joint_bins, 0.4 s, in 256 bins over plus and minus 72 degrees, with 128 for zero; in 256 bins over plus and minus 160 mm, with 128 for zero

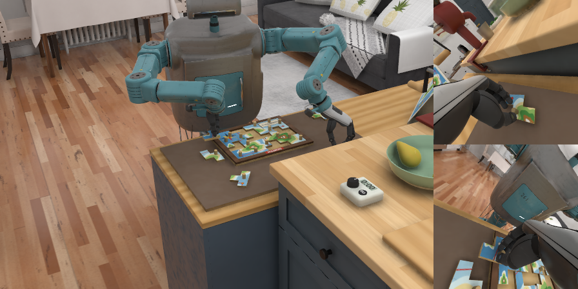R joints 104 21 -86 80 125 -102 -102, 473 -82 80, -1 2 -100, -97 23 2, 4, tips 16 37 125, 23 56 125, 7 56 126. L joints 123 32 -120 81 74 -88 118, 649 314 58, 0 0 -100, -35 -94 0, 18, tips 15 -30 125, 24 -63 126, 7 -64 126. Torso joints 151. Base. Camera 2191 -370 968, -87 15 -48, 20 98 -6

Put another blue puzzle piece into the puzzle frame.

123 139 128 140 126 130 127 0 128 128 128 128 128 128 128 128 128 128 128 128 128 128 128 128 49 128 128 128 128 128 128 128 128 128 128 128 128 128
